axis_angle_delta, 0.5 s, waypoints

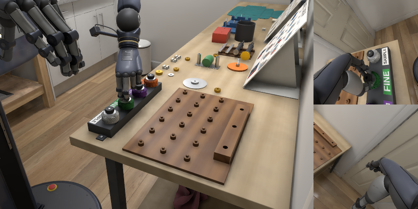R 440 -278 331, 0 0 -100, 100 0 0, 96, tips 15 -12 123, 21 106 124, 4 106 125, -13 107 122, -28 104 102. L 410 83 77, 0 0 -100, -29 96 0, 18, tips 15 -29 124, 24 -61 126, 6 -63 125, -10 -43 56, -22 -42 51. Base. Camera 703 -587 472, -24 83 -51, 96 27 -1

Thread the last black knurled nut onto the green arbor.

right position: 0.0 0.1 0.0; rotation: -0.38 -0.92 -0.05 0.1
left position: 0.0 0.1 0.0; rotation: -0.01 0.00 -1.00 12.2; gripper: 0.2; thumb: 0.1 -1.8 -0.5; index: -0.2 1.1 -0.3; middle: -0.1 0.8 -0.3; ring: 0.0 0.0 0.0; little: 0.1 0.1 0.0
base: 0.0 0.0 0.0
